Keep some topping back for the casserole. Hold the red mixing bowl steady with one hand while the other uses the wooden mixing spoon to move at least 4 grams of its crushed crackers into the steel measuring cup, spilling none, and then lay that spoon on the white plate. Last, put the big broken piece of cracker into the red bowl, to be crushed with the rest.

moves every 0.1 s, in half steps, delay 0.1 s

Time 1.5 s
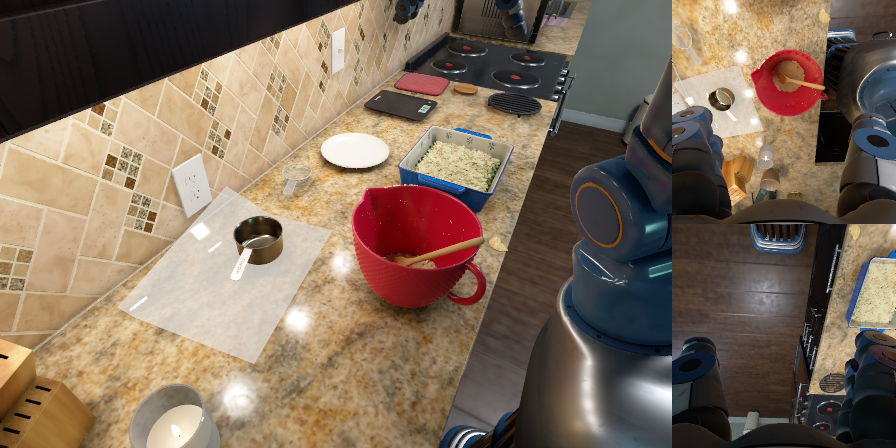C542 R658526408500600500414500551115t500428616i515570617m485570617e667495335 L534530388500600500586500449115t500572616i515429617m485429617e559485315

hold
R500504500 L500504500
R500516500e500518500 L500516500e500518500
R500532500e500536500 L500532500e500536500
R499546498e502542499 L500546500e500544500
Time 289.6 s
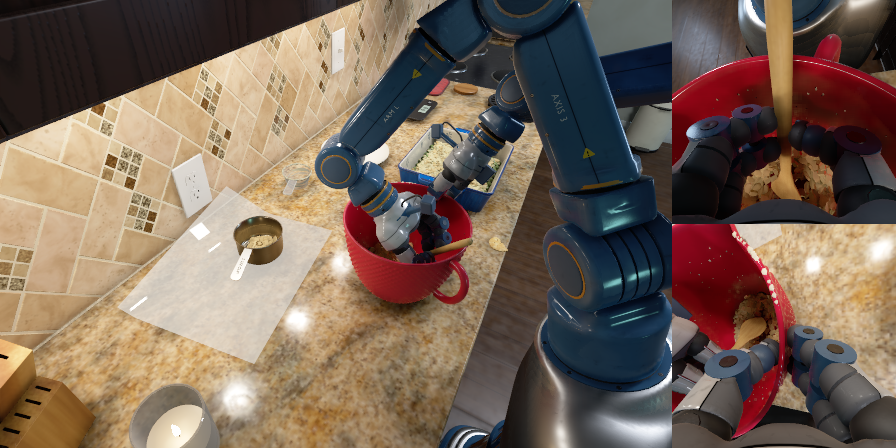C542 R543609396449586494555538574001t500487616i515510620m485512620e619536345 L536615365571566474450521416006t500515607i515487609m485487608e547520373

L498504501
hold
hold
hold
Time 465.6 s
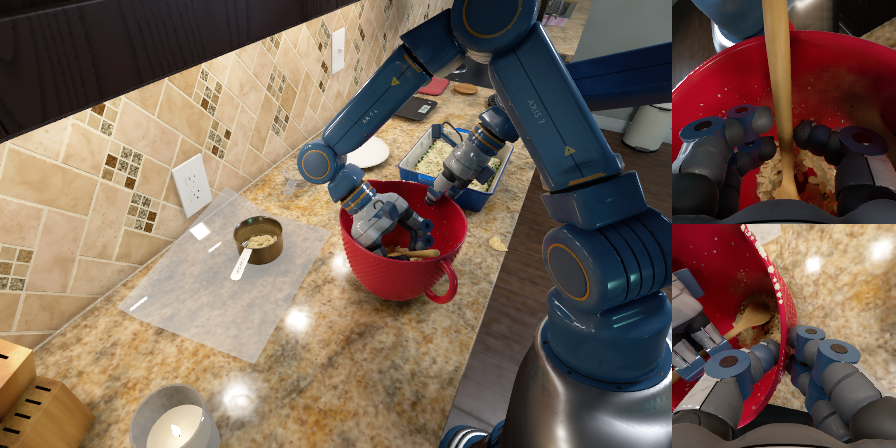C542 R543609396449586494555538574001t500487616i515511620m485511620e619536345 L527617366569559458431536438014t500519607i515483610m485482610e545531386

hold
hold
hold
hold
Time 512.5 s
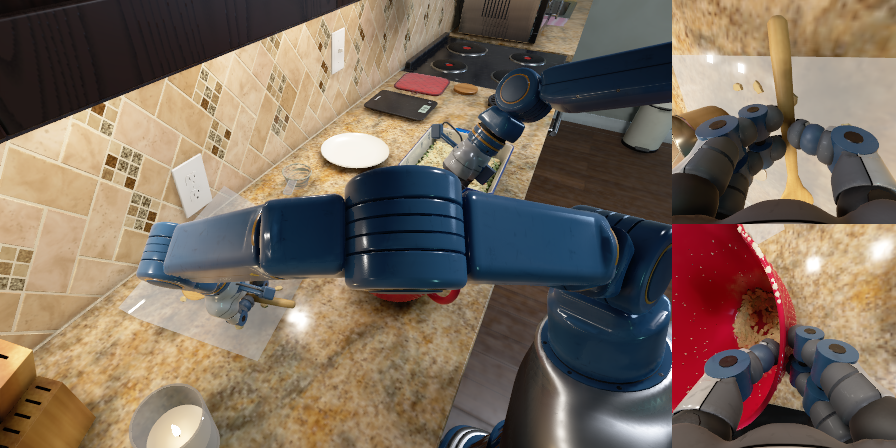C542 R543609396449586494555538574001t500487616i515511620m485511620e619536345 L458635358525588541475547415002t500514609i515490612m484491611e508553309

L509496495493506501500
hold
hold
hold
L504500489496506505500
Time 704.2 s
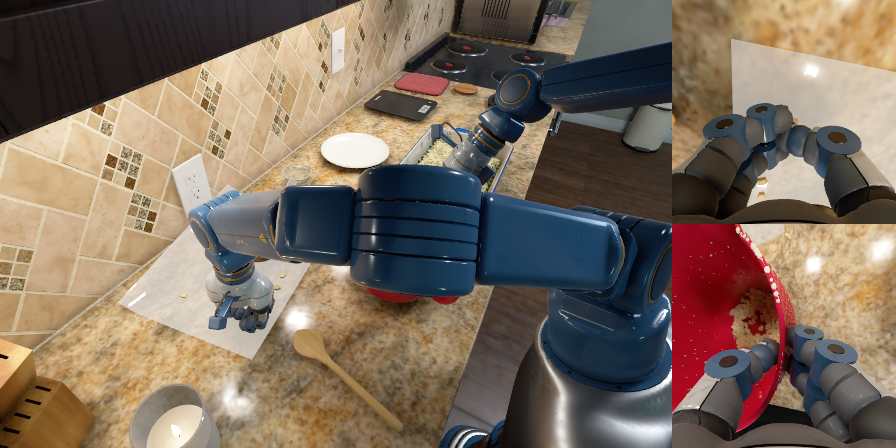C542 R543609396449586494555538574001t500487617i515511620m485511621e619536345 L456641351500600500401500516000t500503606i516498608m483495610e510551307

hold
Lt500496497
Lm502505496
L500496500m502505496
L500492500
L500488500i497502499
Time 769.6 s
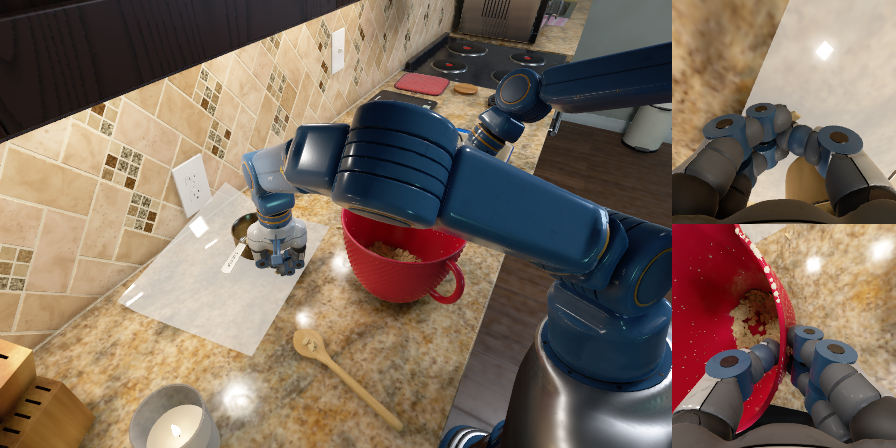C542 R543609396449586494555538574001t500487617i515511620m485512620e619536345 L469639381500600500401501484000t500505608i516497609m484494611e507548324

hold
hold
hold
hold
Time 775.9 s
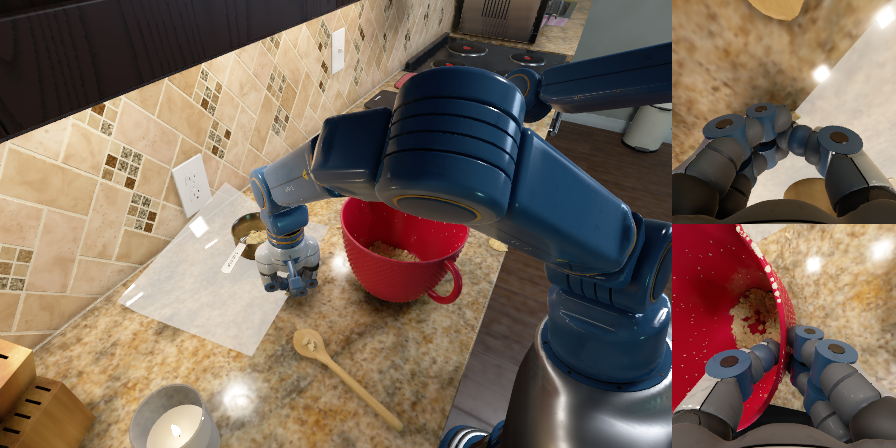C542 R543609396449586494555538574001t500487617i515511620m485512621e619536345 L476635362500600500405500468000t500505608i516497609m484494611e515538315

L523498426499478498500
L521504433499480498500
Rm499497498 L519510442500482500500
L515512458500488500500
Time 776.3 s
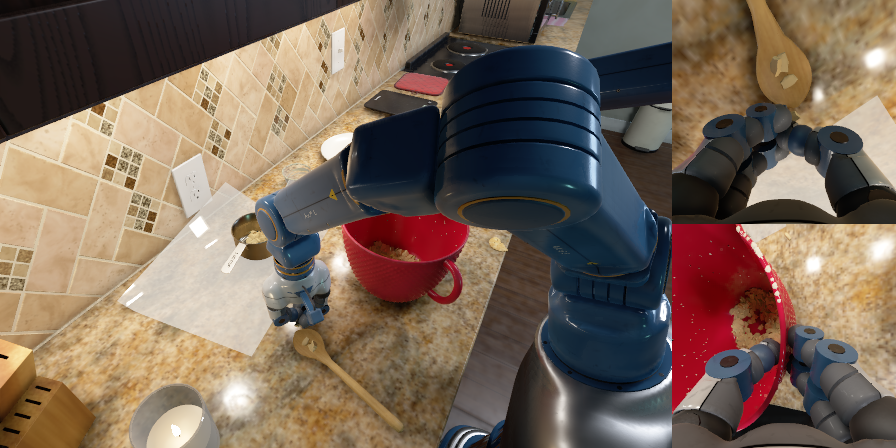C542 R543609396449586494555538574001t500487617i515511620m485512621e619536345 L480635347500600500412500453000t500505608i516497609m484494611e523532307

L511514471500492500500
L505508486
L500502497
hold
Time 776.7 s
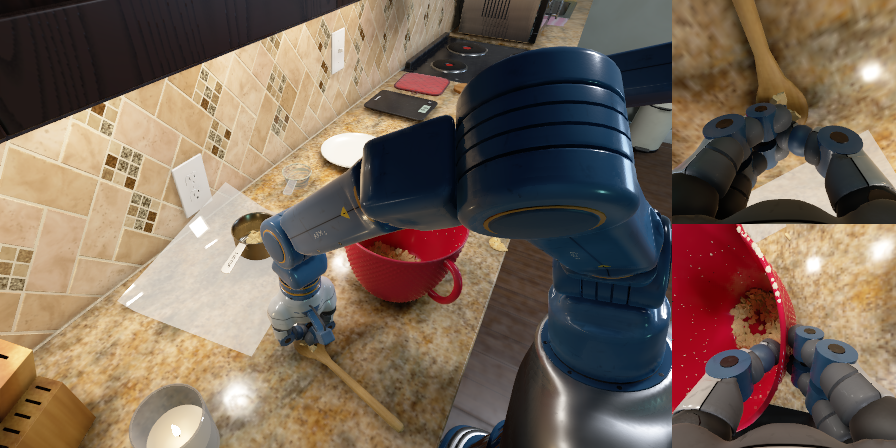C542 R543609396449586494555538574001t500487617i515511620m484512620e619536345 L482638341500600500414500448000t500505608i516497609m484494611e525531304

hold
hold
hold
hold
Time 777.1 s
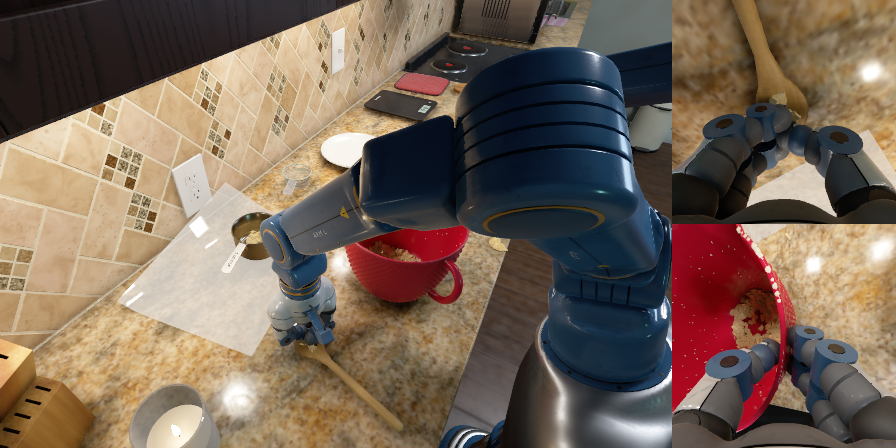C542 R543609396449586494555538574001t500487617i515511620m484512620e619536345 L482638342500600500414500448000t500505608i516497609m484494611e525532304

hold
hold
hold
hold
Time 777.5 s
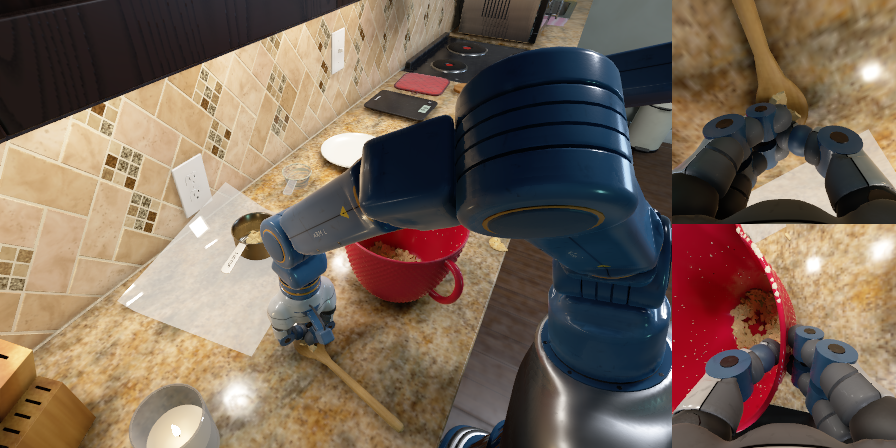C542 R543609396449586494555538574001t500487617i515511620m484512620e619536345 L482638342500600500414500449000t500505608i516497609m484494611e525532304

hold
hold
hold
Ri500497498m501497499
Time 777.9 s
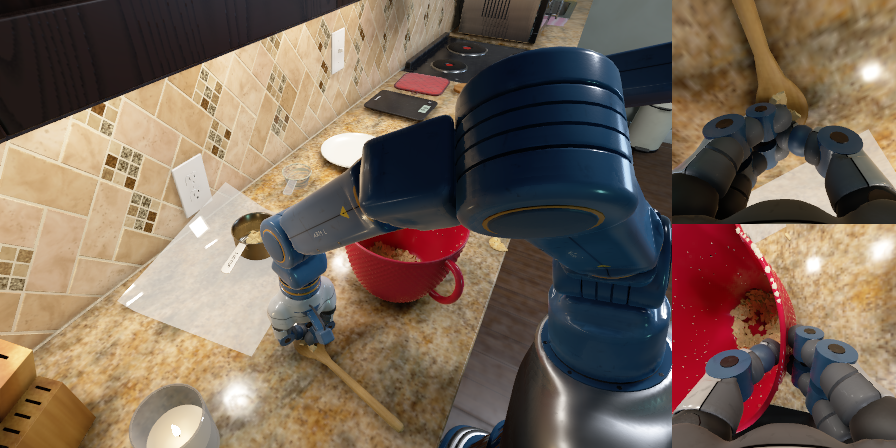C542 R543609396449586494555538574001t500487617i515511620m484512620e619536345 L482638342500600500414500449000t500505608i516497609m484494611e525532304

hold
hold
hold
hold
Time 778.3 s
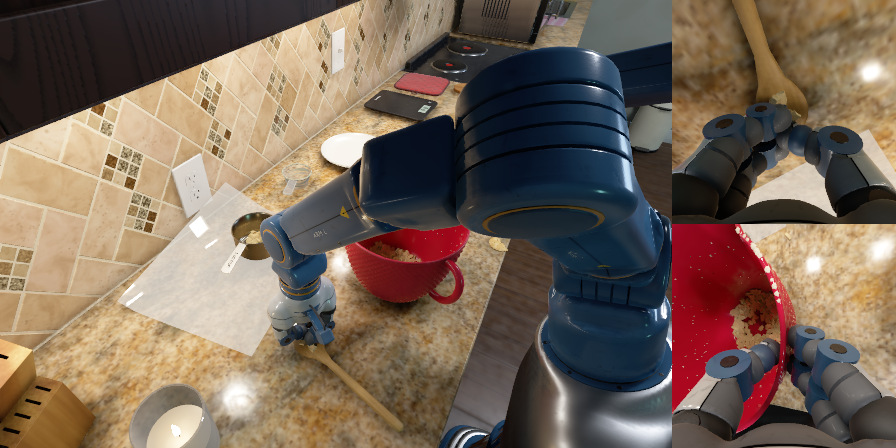C542 R543609396449586494555538574001t500488616i515511620m485512621e619536345 L482638342500600500414500449000t500505608i516497609m484494611e525532304

hold
hold
hold
hold
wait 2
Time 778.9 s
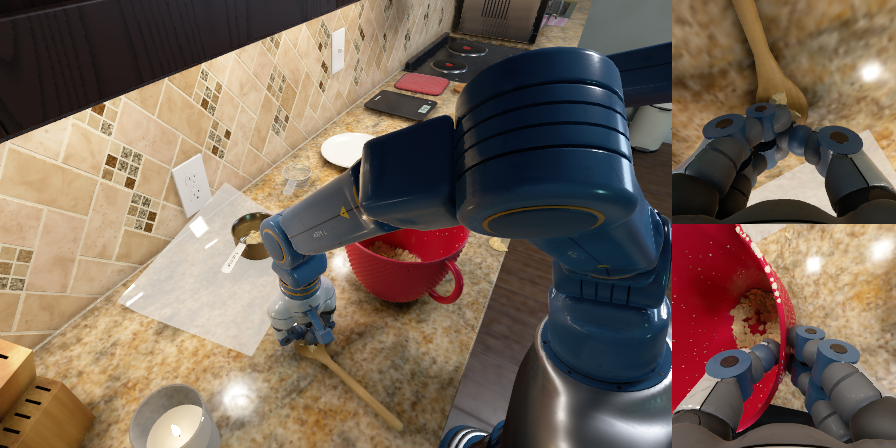C542 R543609396449586494555538574001t500488616i515511620m485512621e619536345 L482638342500600500414500449000t500505608i516497609m484494611e525532304

hold
hold
hold
hold
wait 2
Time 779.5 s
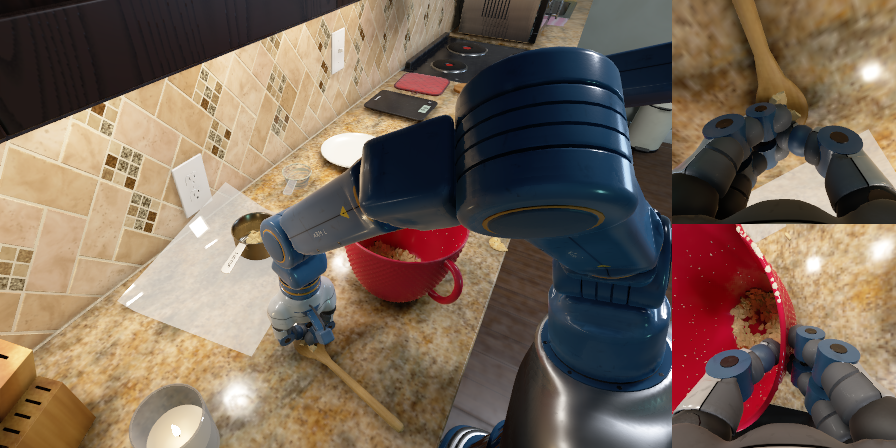C542 R543609396449586494555538574001t500488616i515511620m485512621e619536345 L482638342500600500414500449000t500505608i516497609m484494611e525532304

hold
hold
hold
hold
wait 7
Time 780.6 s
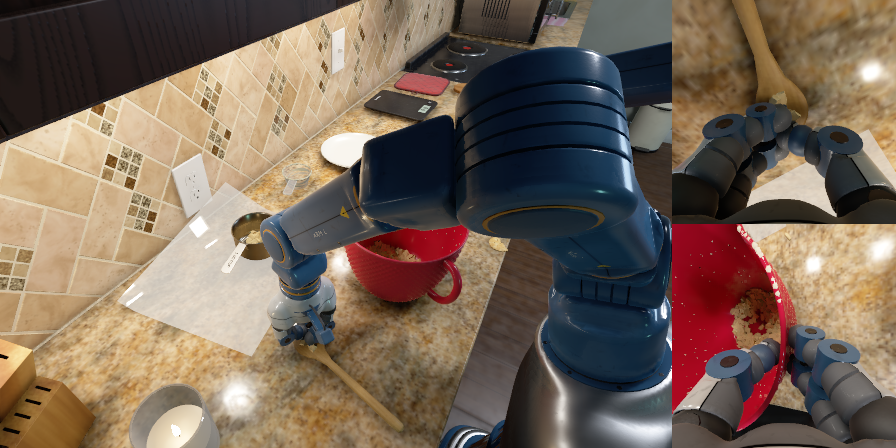C542 R543609396449586494555538574001t500488616i515511620m485512620e619536345 L482638342500600500414500449000t500505608i516497609m484494611e525532304

hold
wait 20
Lt500498498i499501499
Lt500503500i499496500m501498499
Lt500511501i499490501m501491499
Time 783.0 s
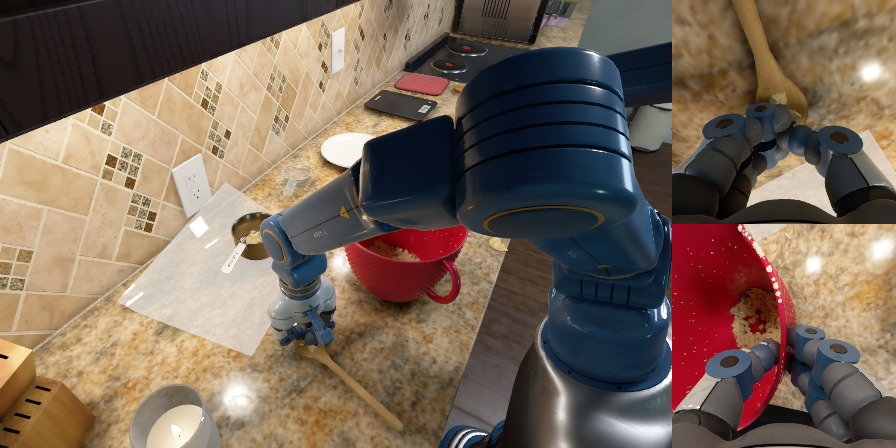C542 R543609396449586494555538574001t500488616i515511620m485512620e619536345 L482638342500600500414500449000t500505608i517497609m484494611e525532304

Lt500513501i498485502m501488500
Lt500511501i499488502m500488501
Lt500508500i499491500m500492500
Li500495499
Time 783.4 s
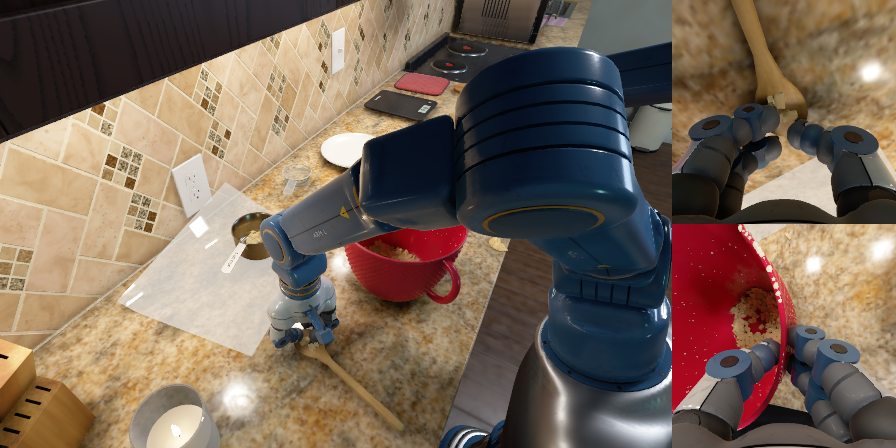C542 R543609396449586494555538574001t500488616i515511620m485512620e619536345 L482638342500600500414500449008t500516608i515486610m485485610e525532304

hold
hold
hold
hold
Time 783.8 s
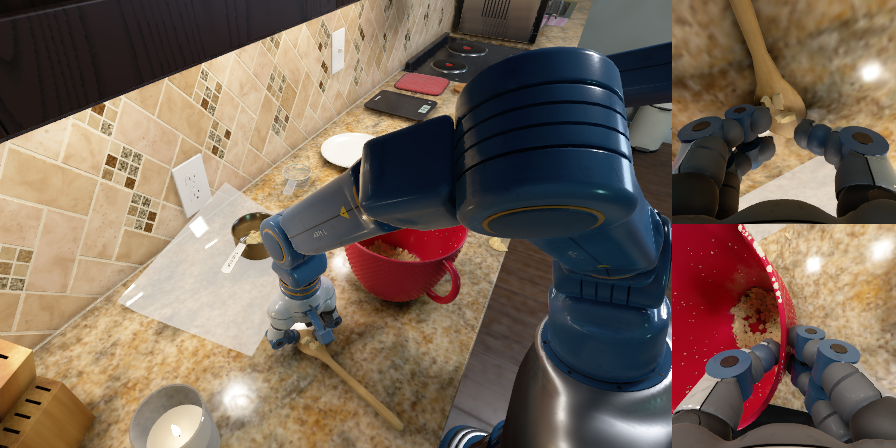C542 R543609396449586494555538574001t500488616i515511620m485512620e619536345 L482638342500600500414500449016t500520608i515481609m485481609e525532304

hold
L498494501500498500500
L493476511500494500500
L483462524500488500500
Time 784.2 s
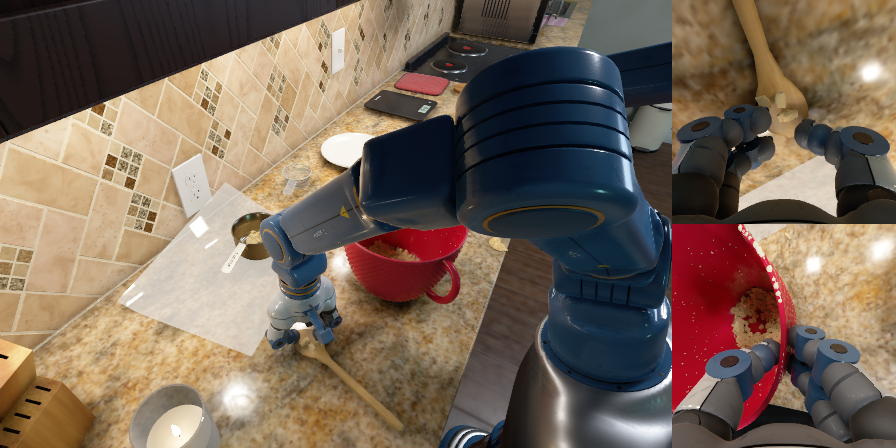C542 R543609396449586494555538574001t500488616i515511620m485512620e619536345 L482637342500600500415500448017t500520608i515481609m485481609e525531304

L464462545500478500500
L452466568500468500500
L449468578500464500500
L456472580500462500500
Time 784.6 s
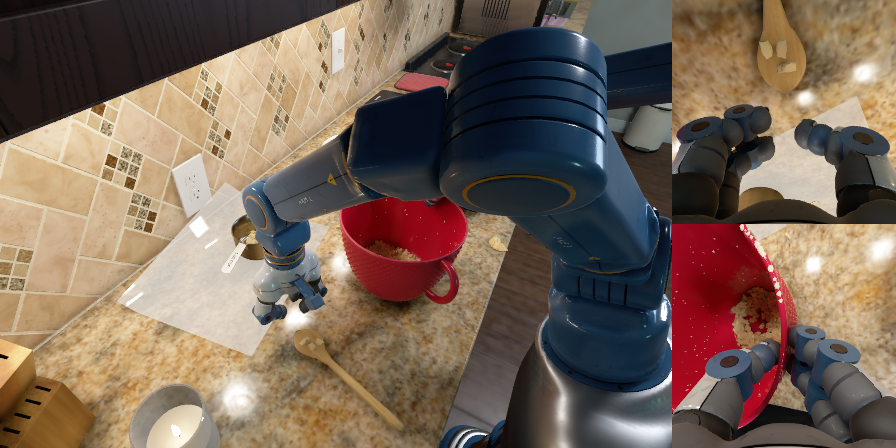C542 R543609396449586494555538574001t500488616i515511620m485512620e619536345 L475629351500600500424500435017t500520608i515481609m485481609e523531310

L474478586500462500500
L490484594500462500500
L503490599498464501500
L513496601498464501500
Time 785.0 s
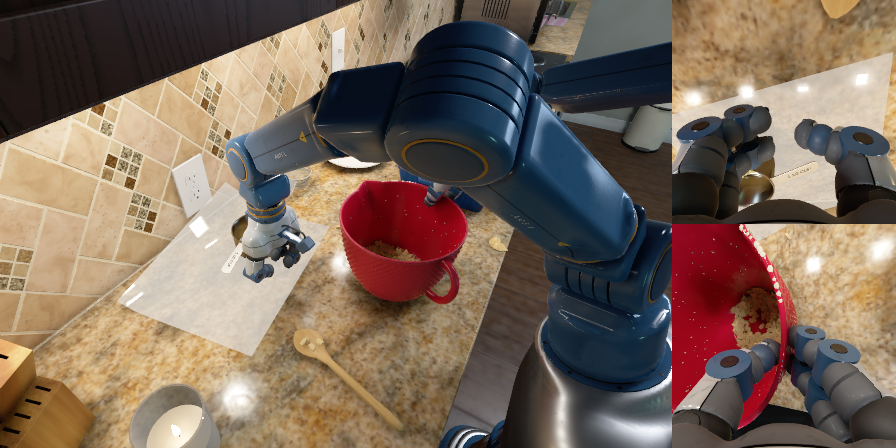C542 R543609396449586494555538574001t500488616i515511620m485512620e619536345 L468624370501600500446500416017t500520608i515481609m485481609e517533324

L521500602501462502500
L529504602501462502500e496508569
L538510597500464500500e499508567
L548514594500464500500
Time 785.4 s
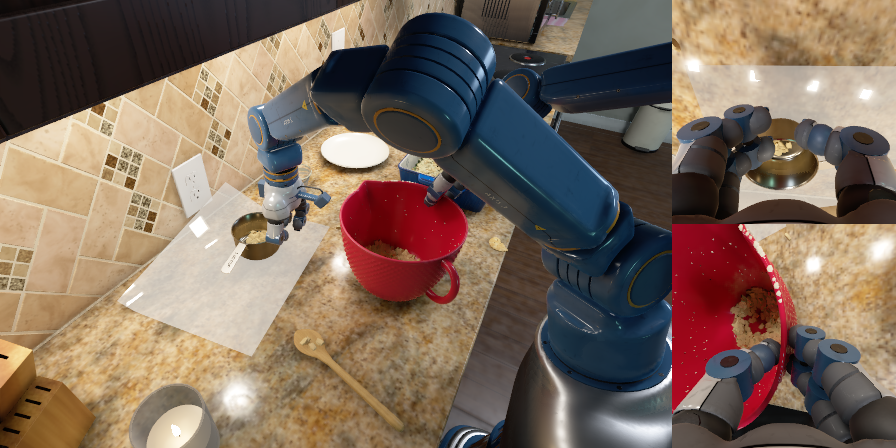C542 R543609396449586494555538574001t500488616i515511620m485512620e619536345 L473624393500600499472499404017t500520608i515481609m485481609e515535339

L553518591501464502500
L557524577501466502500
L567532547500472500500
L566536517500478500500
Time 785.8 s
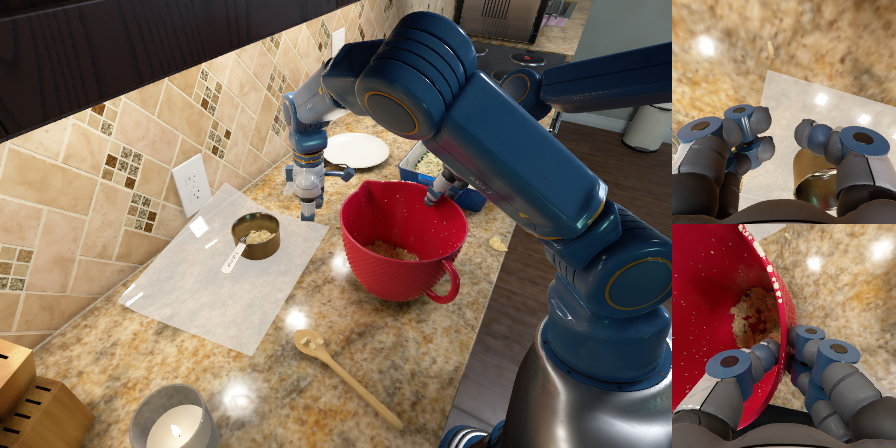C542 R543609396449586494555538574001t500488616i515511620m485512620e619536345 L484629412500600499498499400017t500520608i515481609m485481609e515538352

L553530494500484500500
L535522486
L515510491502498499500
L505502496
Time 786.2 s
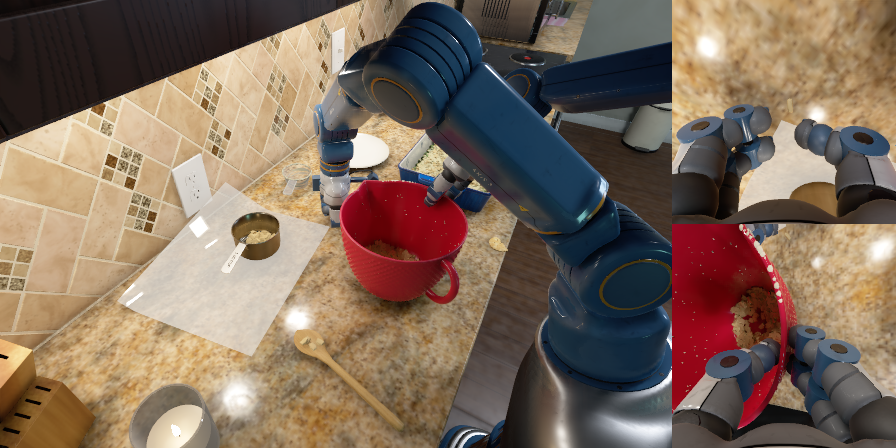C542 R543609396449586494555538574001t500488616i515511620m485512620e619536345 L496635413500600499510499401017t500520608i515481609m485481609e517536355

hold
hold
Rt500506496i499497499m499497499
hold
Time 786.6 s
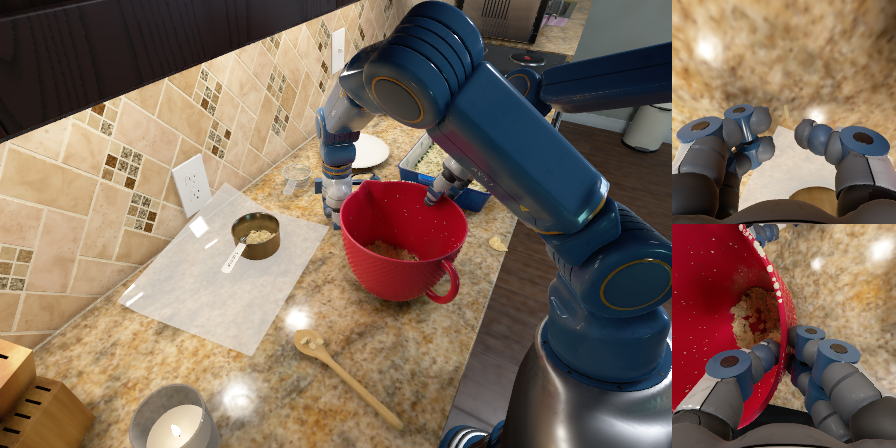C542 R543609396449586494555538574001t500488616i515511620m485512620e619536345 L496636413500600500511500401017t500520608i515481609m485481609e517536354

hold
hold
hold
hold
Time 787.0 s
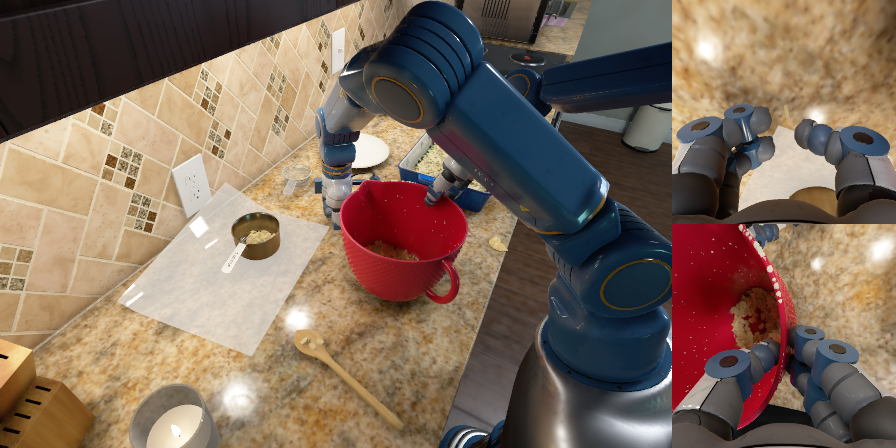C542 R543609396449586494555538574001t500487616i515511620m484511621e619536345 L496636413500600500510500401017t500520608i515481609m485481609e517536354

hold
hold
hold
hold
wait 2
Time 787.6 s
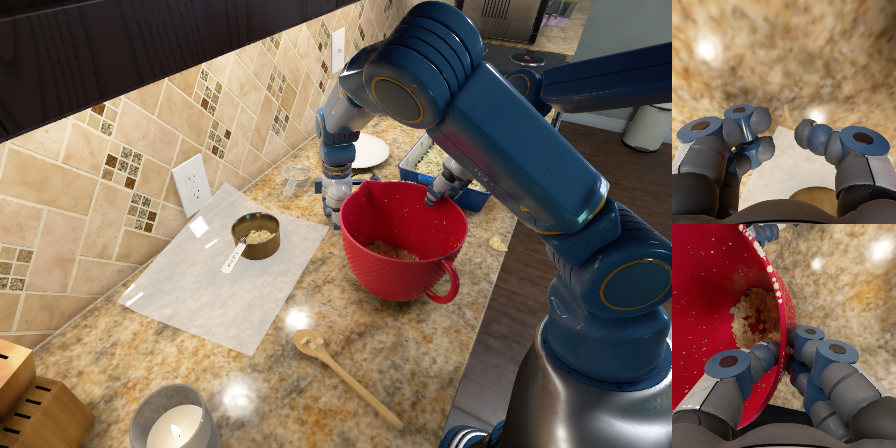C542 R543609396449586494555538574001t500487616i515511620m484511621e619536345 L496636413500600500510500401017t500520608i515481609m485481609e517536354

hold
hold
hold
hold
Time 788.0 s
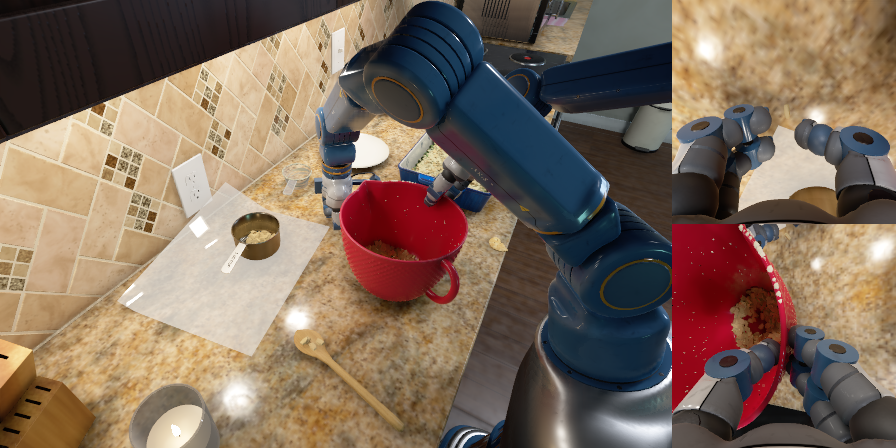C542 R543609396449586494555538574001t500487616i515511620m484511621e619536345 L496636413500600500510500401017t500520608i515481609m485481609e517536354

L500502500500492500500
L499504498500484500500
L498504497500476500500
L499506496500470500500
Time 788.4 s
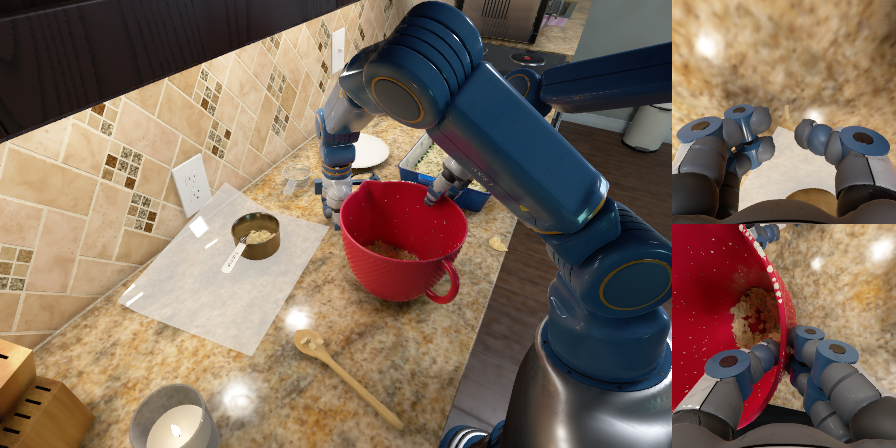C542 R543609396449586494555538574001t500487616i515511620m484511621e619536345 L496636413500600500516500401017t500520608i515481609m485481609e517536354

L499506496500466500500e497502500
L500506497498466501500
L499508496498470501500
L500508497500476500500
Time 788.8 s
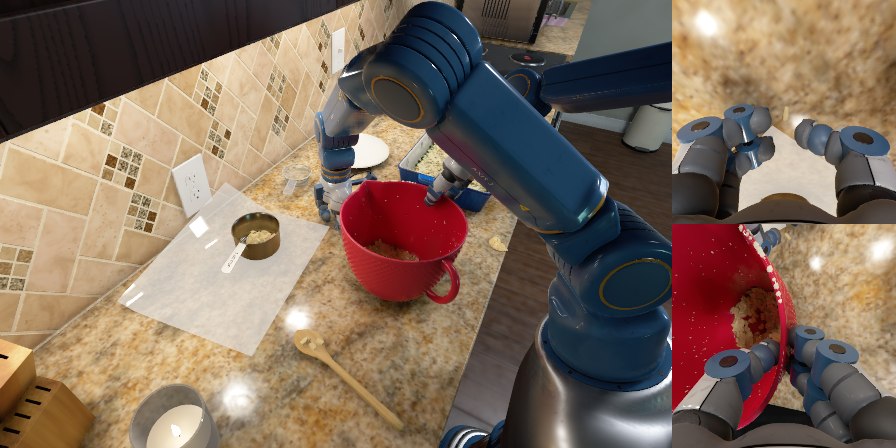C542 R543609396449586494555538574001t500487616i515511620m484511621e619535345 L496638412500600499540499408017t500520608i515481609m485481609e517536355

Ri500497499m501497499 L502512499500484500500
L500516500500492500500e490514497
L499512498e489512493
hold
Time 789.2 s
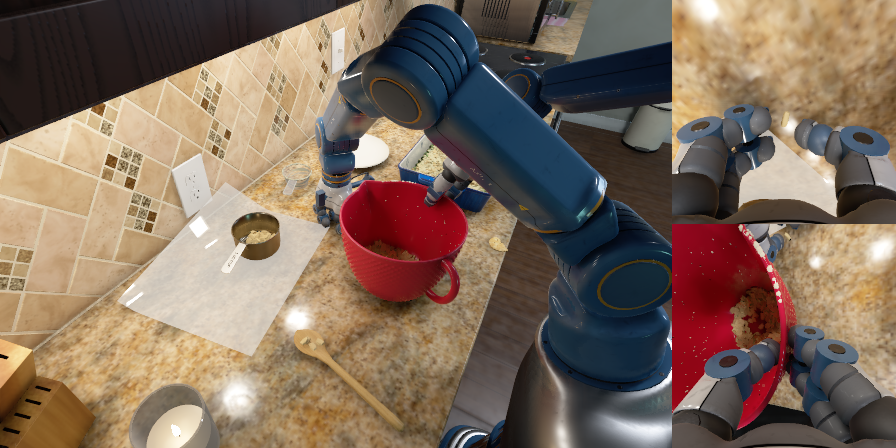C542 R543609396449586494555538574001t500487616i515511620m485511621e619536345 L496640412500600499552499414017t500520608i515481609m485481609e516537355

hold
hold
Lt500497500i500503500m500503500
Lt500495500i500505500m500505500
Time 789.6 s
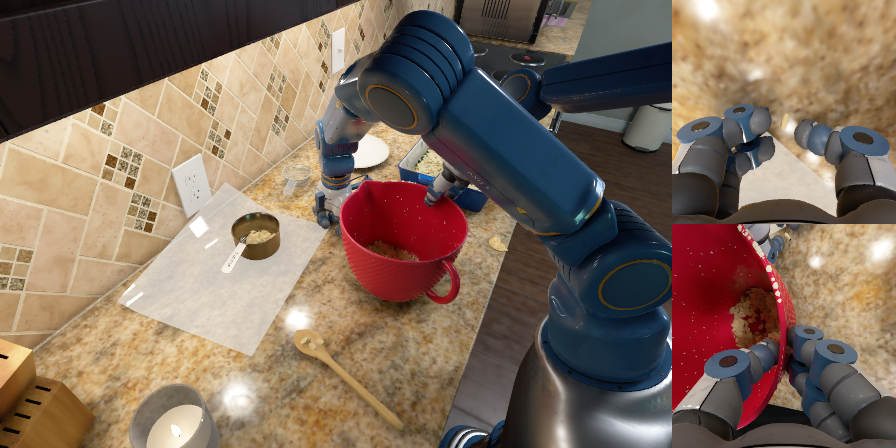C542 R543609396449586494555538574001t500487616i515511620m485511621e619536345 L496641411500600499552499414017t500520608i515481609m485481609e516538355

Lt500495500i500505500m500505500
Lt500495500i500506501m500506501
Lt500495499i500507502m500507502
Lt500495500i500507502m500507502
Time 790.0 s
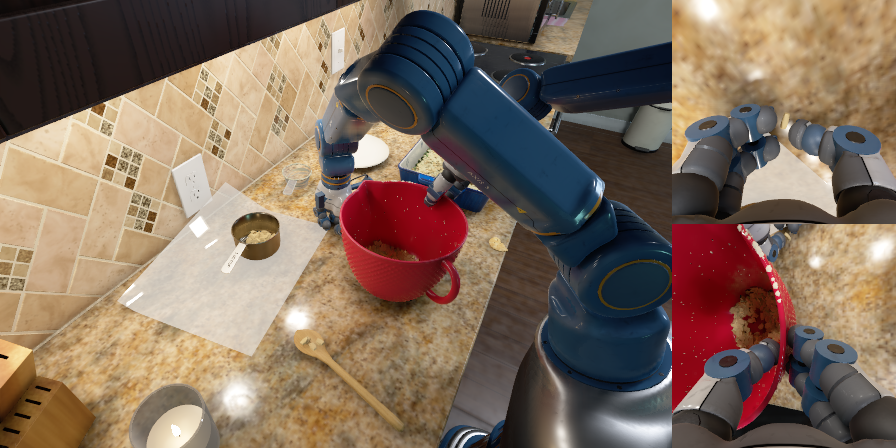C542 R543609396449586494555538574001t500487616i515511620m485511621e619536345 L496641411500600499552499414006t500515608i515486610m485486610e516538355

Lt500495500i500507500m500507500
L500502500t500495500m500505499
Lt500495500i500504498m500504498
Lt500495500i500504498m500504498
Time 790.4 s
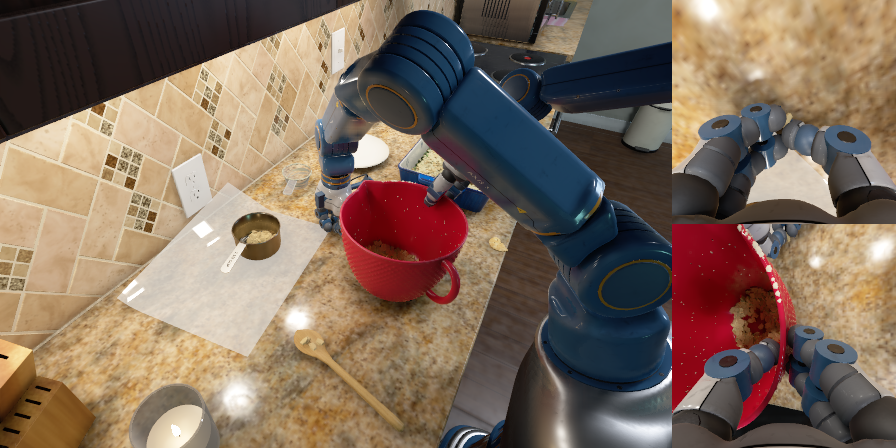C542 R543609396449586494555538574001t500487616i515511620m485511621e619536345 L496641412500600499552499414000t500509608i515493611m485493611e516538355

Lt500498500i500501500m500501500
Lt500498498i500502499m500502499
Lt500497498i500503498m500503498
Lt500497497
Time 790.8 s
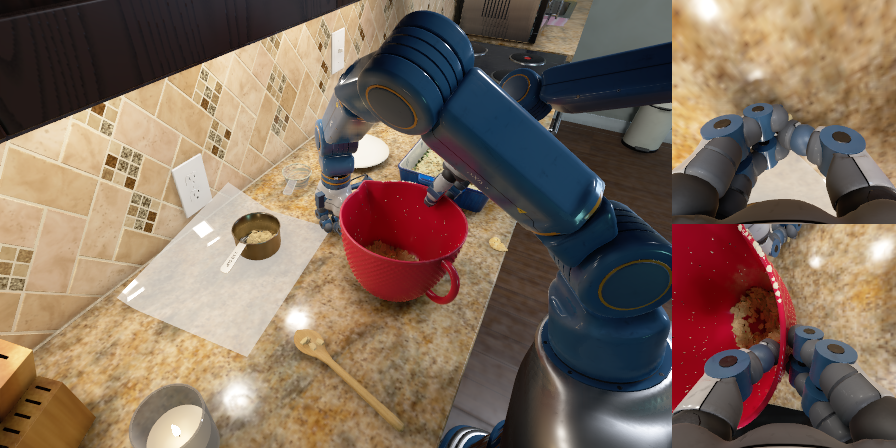C542 R543609396449586494555538574001t500487616i515511620m485511621e619536345 L496641411500600499552499414000t500507608i516494611m484494611e516538355

Lt500497498
Lm501503498
hold
L500498500
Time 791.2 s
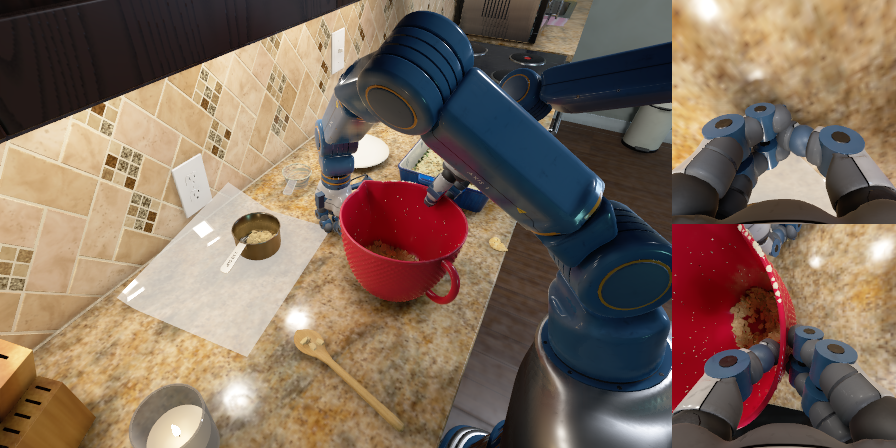C542 R543609396449586494555538574001t500487616i515511620m485511621e619536345 L496641411500600499552499414000t500506607i516496610m484495610e516538355

L500496500
L500492500
L500486500
L502484499
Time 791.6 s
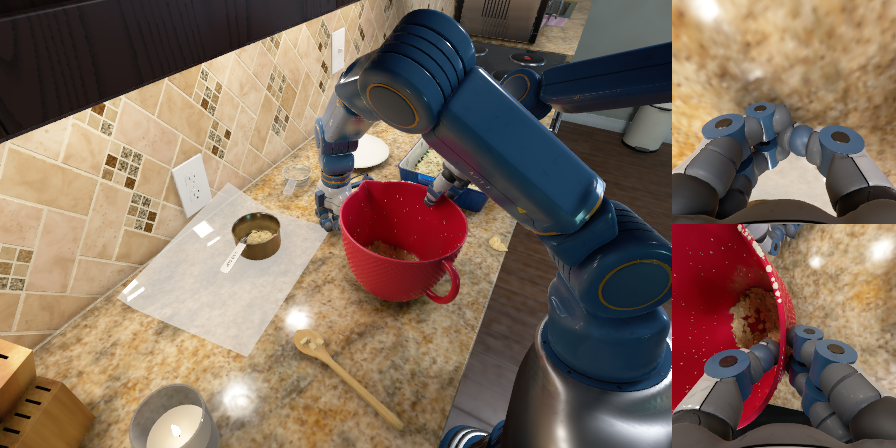C542 R543609396449586494555538574001t500487616i515511620m485511621e619536345 L496640412500600499552499414000t500506607i517496610m484495610e516538355

hold
hold
hold
hold
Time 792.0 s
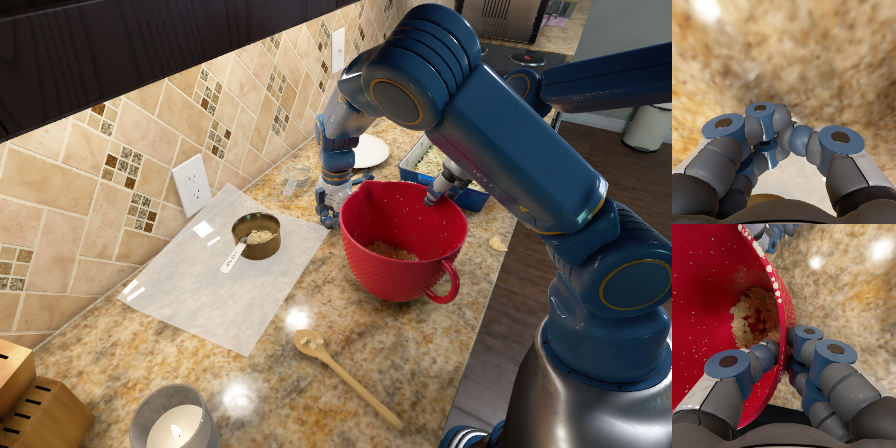C542 R543609396449586494555538574001t500487616i515511620m485511621e619536345 L496638411500600499552499414000t500506607i517496610m484495610e517536354

hold
hold
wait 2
L500498500t500502500i498498501m501499500
hold
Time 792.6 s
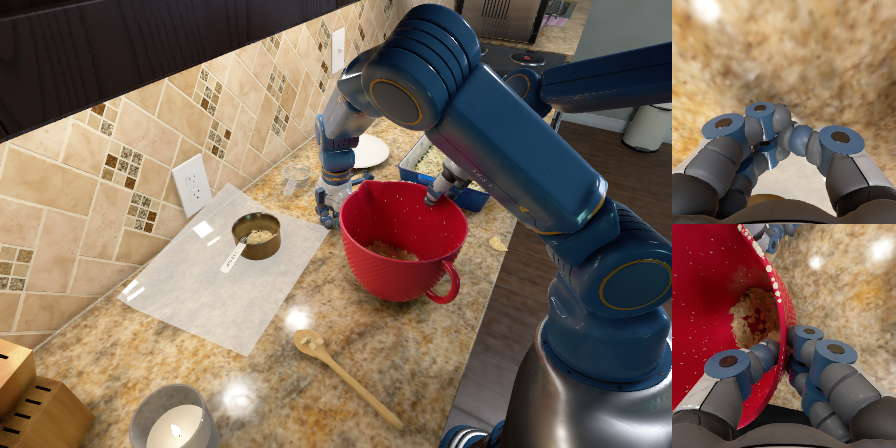C542 R543609396449586494555538574001t500487616i515511620m485511621e619536345 L496638411500600499552499414000t500506607i517496610m484495610e517536354

Lt500498499i498501499m501503498
Lt500496498i499503498
hold
hold
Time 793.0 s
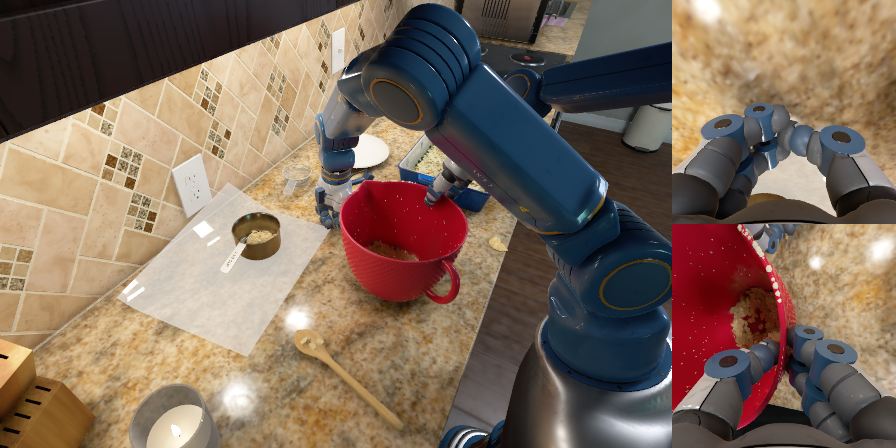C542 R543609396449586494555538574001t500487616i515511620m485511621e619536345 L496638411500600499552499414000t500506607i516495610m484495610e517536354

hold
hold
hold
hold
